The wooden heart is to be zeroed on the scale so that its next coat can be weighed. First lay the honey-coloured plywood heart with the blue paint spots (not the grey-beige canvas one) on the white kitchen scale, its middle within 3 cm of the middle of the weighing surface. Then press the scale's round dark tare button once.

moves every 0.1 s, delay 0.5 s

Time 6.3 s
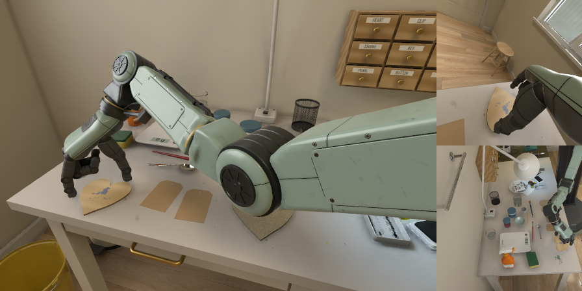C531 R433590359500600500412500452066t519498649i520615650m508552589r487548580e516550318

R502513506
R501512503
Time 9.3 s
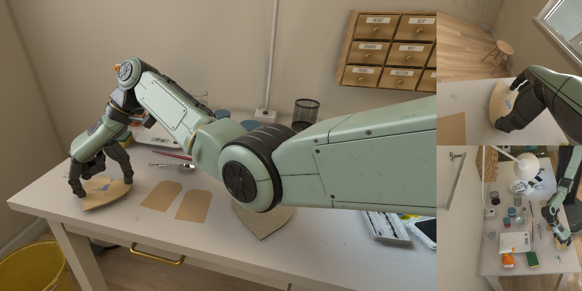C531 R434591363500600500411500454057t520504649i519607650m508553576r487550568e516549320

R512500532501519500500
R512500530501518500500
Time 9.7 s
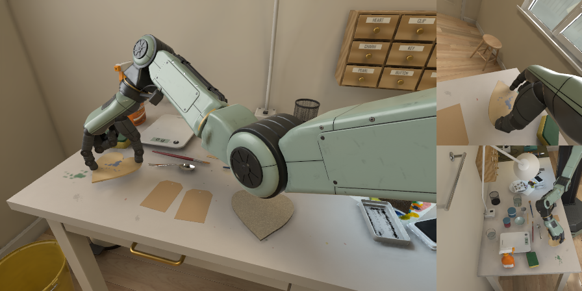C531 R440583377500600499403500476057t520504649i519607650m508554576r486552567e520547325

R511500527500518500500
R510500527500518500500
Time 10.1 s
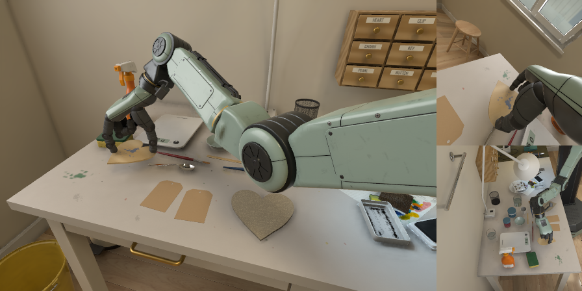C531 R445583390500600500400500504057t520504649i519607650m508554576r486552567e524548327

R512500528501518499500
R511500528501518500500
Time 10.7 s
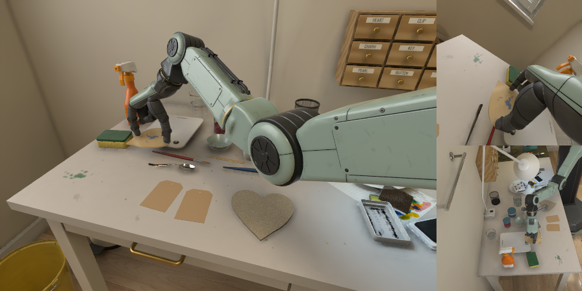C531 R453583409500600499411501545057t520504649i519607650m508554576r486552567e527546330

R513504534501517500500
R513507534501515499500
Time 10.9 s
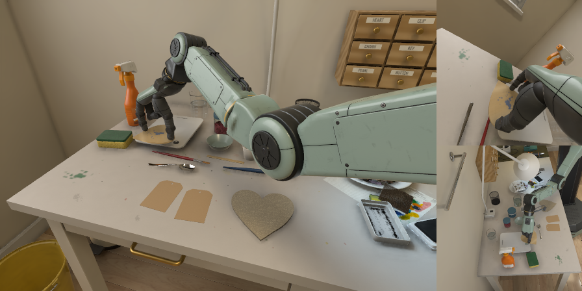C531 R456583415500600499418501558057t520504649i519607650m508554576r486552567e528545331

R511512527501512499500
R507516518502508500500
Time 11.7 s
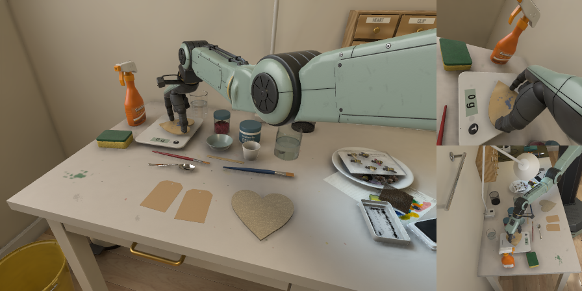C531 R465590439500600499448501585057t520504649i519607650m508554576r486552567e527527341

Rt499514500
Rt500507500i501493500
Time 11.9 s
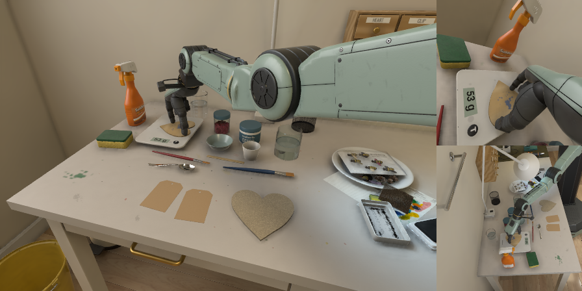C531 R465591439500600500448500585058t520504649i519607650m508554576r486552567e527527341

R500501500t500499500i500501500
hold
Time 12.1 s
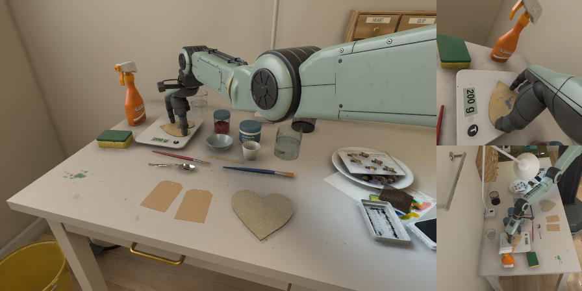C531 R465591439500600500448500585057t520504649i519607650m508554576r486552567e527527341

R500500500t500499500i500501500
R500499499t500498500i500502500
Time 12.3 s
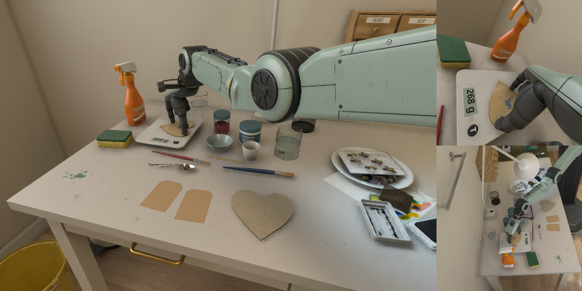C531 R465591439500600500448500585057t520504649i519607650m508554576r486552567e527527341

R500496499t500497500i500503500
R498491498501500501500t500494500i500506500m500500501r500499501
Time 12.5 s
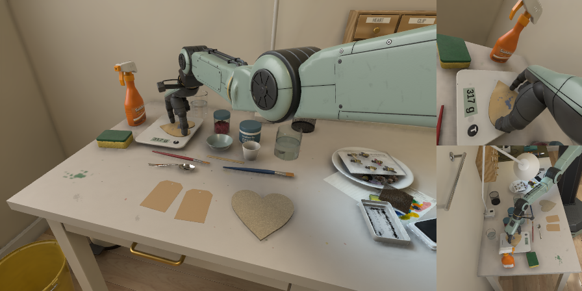C531 R465591439500600500448500585058t520504649i519607650m508554576r486552567e527527341

R495485496502500502500t500492500i500508500m500499506r500498505
R492486491504500503500t500491500i500508500m500500507r501497508
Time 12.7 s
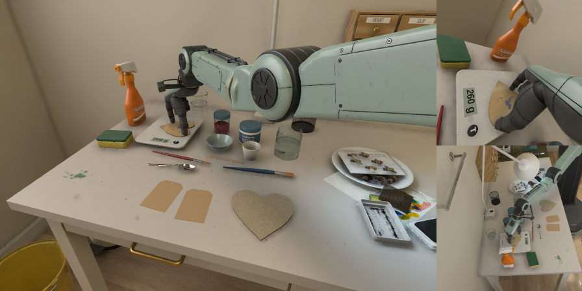C531 R465591439500600500448500585058t520504649i519607650m508554576r486552567e527527341

R489491487507500504500t500491499i501508499m500500507r501497508
R488495485508500504500t500494499i501508499m500500506r500499506
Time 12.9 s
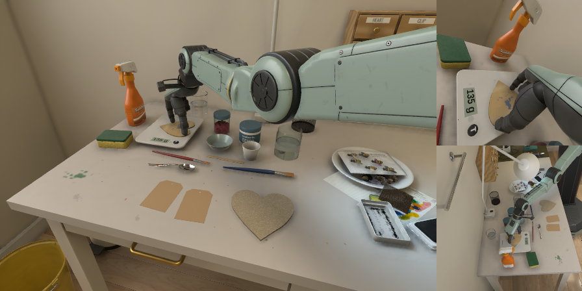C531 R465591438500600500448500585061t520502649i519609650m508554576r486552567e527528340

R490499487506500504500m500499505r500500504
R493505491504500503500m500499504
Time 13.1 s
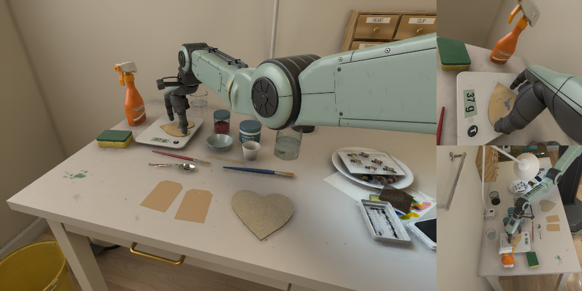C531 R464588438499600502448498585068t520497649i519614650m508554578r486551569e528532339

R497507495503500502500t500499500
R499504498r500500501
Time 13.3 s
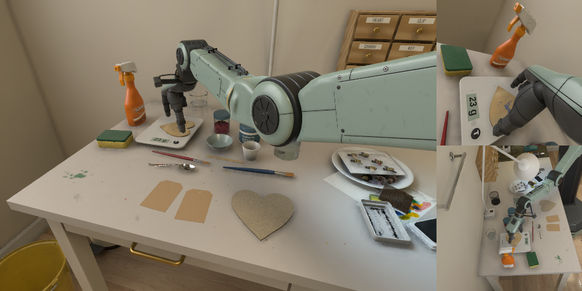C531 R462585435496600507448492585077t520490648i519620650m508554583r487549575e528540335

hold
hold
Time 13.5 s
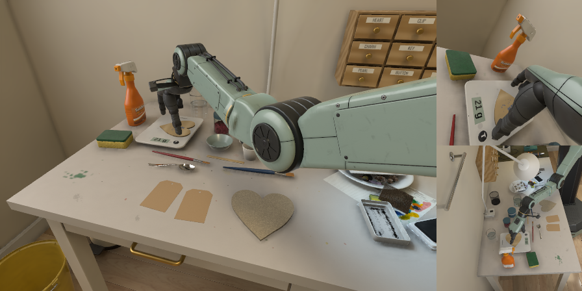C531 R459585433493599512449486585082t519488648i520625648m508553587r486549578e528546331

hold
hold
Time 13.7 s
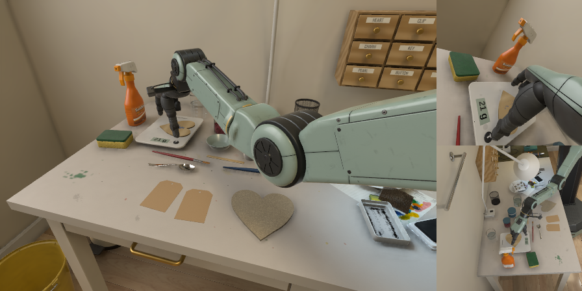C531 R458586431491599515449483584083t519487648i520625648m508552589r487549579e529549329

R500504500
R500508500
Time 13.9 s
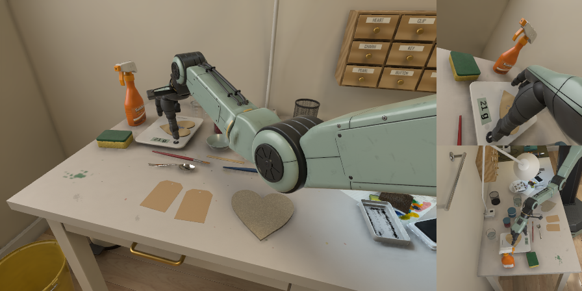C531 R458587431491598515449483584083t520487647i520625648m508552589r487549580e529549329

R500508500
R500506500
R500505500
R500505500
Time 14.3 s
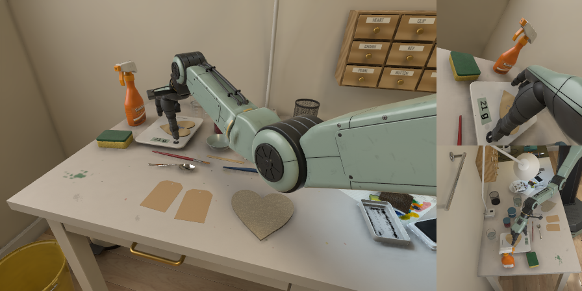C531 R458587432491598515449483584083t520487647i520625648m508552589r487549580e529549329

R500504500
hold
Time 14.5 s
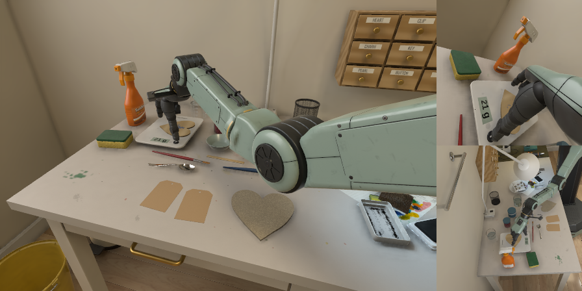C531 R458589431491599515449483584083t520487647i520625648m508552589r487549580e529550328

Rt500501500
hold
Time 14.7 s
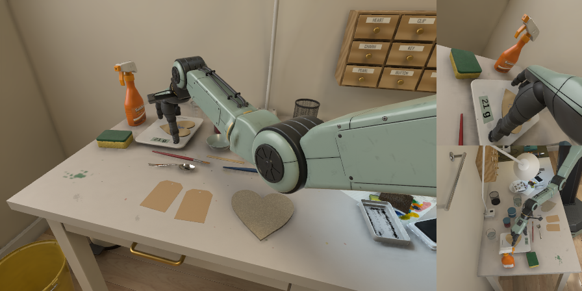C531 R458590432491598515449483584083t520486647i520625648m508552589r487549580e529550328

R500503500
R500496500
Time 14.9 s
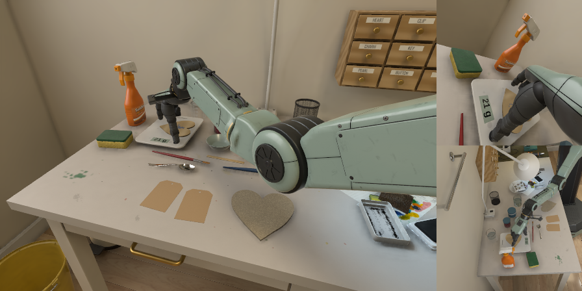C531 R458590432491599515449483584084t519486647i520625648m508552589r487549580e529549329

R500486499t500501500
R502474497
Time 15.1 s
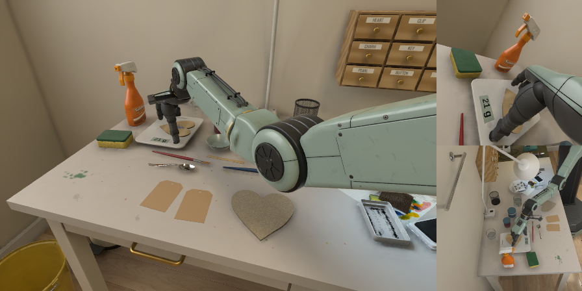C531 R458590432491599514449483584084t519486647i520625648m508552589r487549580e529549329

R504465494
R510466487
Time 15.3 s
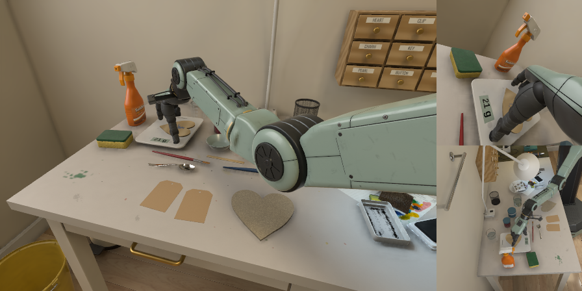C531 R458590432491599514449483584083t519487647i520625648m508552589r487549580e529549329

R517473479t500499500
R522484473
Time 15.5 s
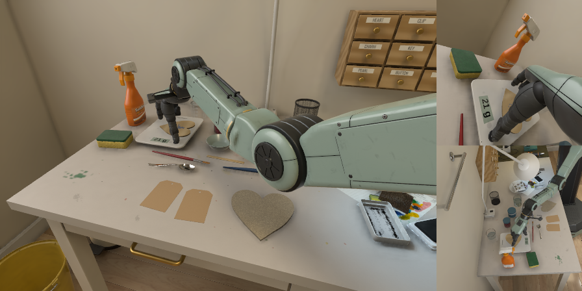C531 R458588432491599514449483584083t519487647i520625648m508552589r487549580e529549329

R524492469
R525497468
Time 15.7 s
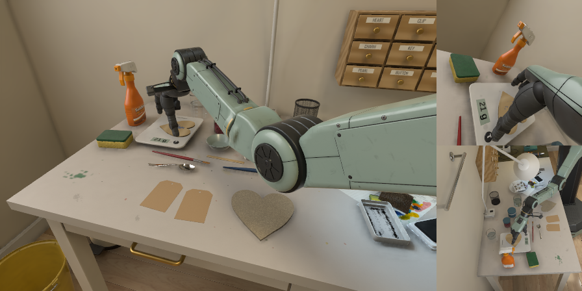C531 R459580430491598515449482584082t519488647i520625648m508552589r487549580e529550328

R524498469
R520498475
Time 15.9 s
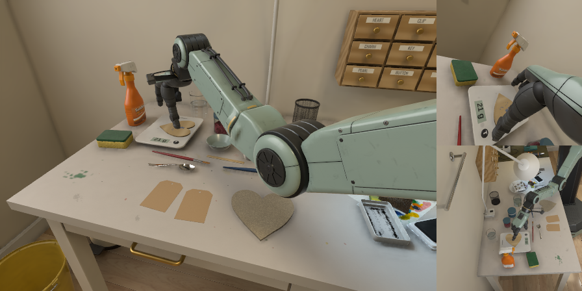C531 R462574426491598516449482584082t519488647i520625648m508552589r487549580e530554326

R515499482
R509500490
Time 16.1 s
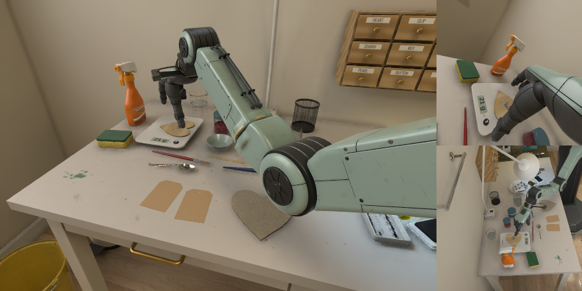C531 R467572419491598516449482584083t519487647i520625648m508552589r487549580e533560322

hold
hold
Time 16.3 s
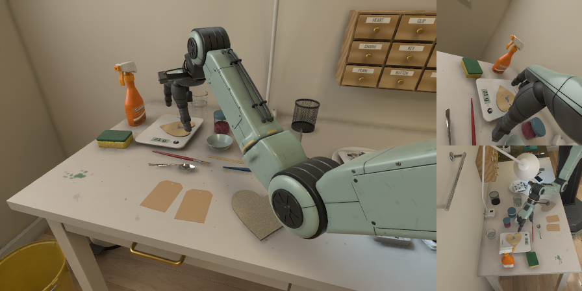C531 R473571412490598516449481584083t519487647i520625648m508552589r487549580e537565318

hold
hold
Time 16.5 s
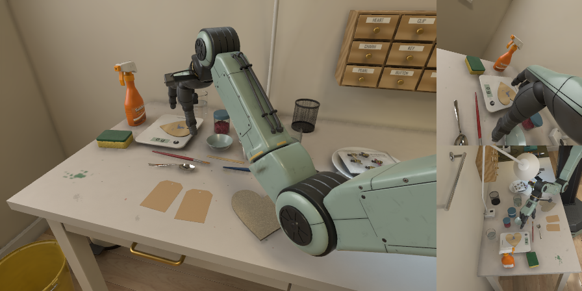C531 R476571408491598516449482584083t519487647i520625648m508552589r487549580e538568315

hold
hold
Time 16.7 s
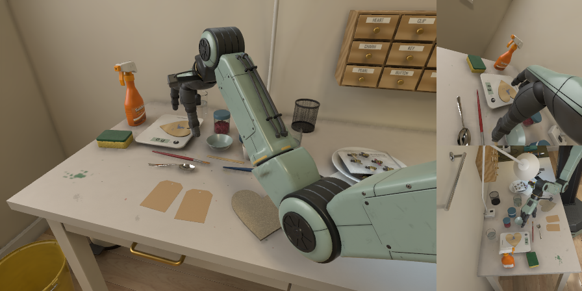C531 R477571407491598515449482584083t519487647i520625648m508552589r487549580e539569315

hold
hold
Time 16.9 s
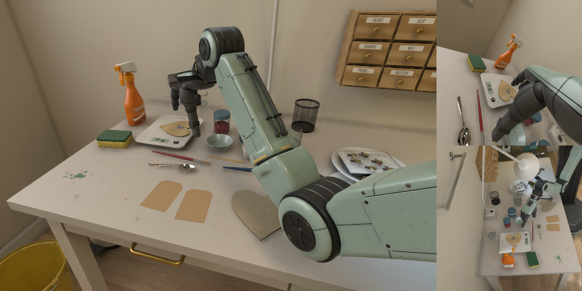C531 R477571407491598515449483584083t519487647i520625648m508552589r487549580e539569315

hold
hold
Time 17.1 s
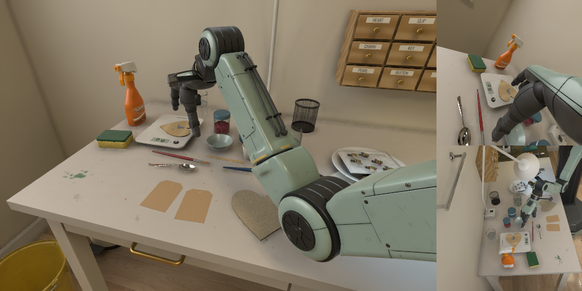C531 R477571407491598515449483584083t519487647i520625648m508552589r487549580e539569315

hold
hold
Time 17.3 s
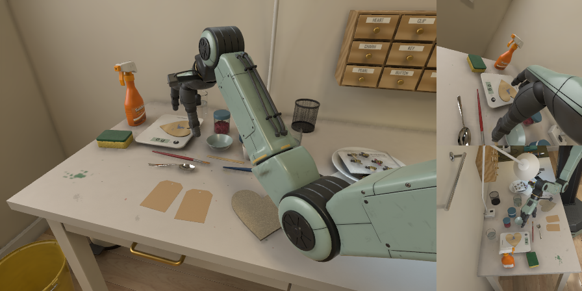C531 R477571407491598515449483584083t519487647i520625648m508552589r487549580e539569315

hold
hold
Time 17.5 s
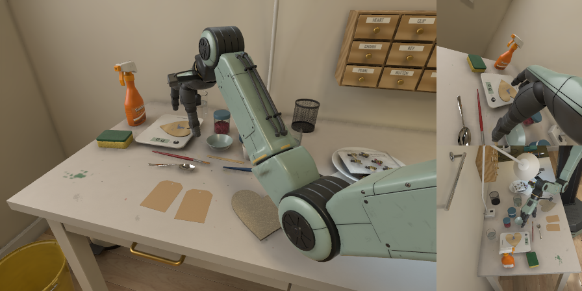C531 R477571407491598515449483584083t519487647i520625648m508552589r487549580e539569315

done
